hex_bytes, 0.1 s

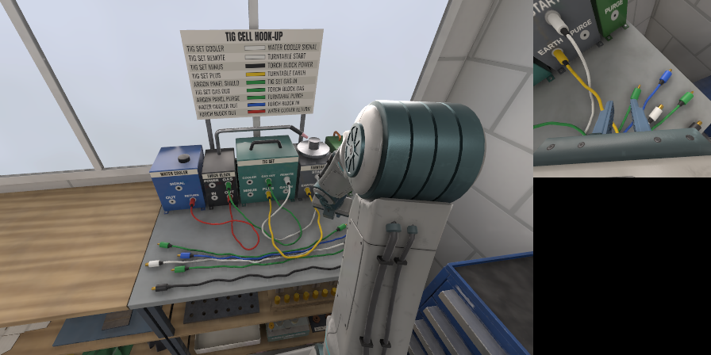R 229 552 539, 29 85 43, 88 -6 -47, 26. Base. Head -11 37. Camera 654, 0 60 80, 100 0 0

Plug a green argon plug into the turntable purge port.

80387B8D98197E9857C32800800800800800
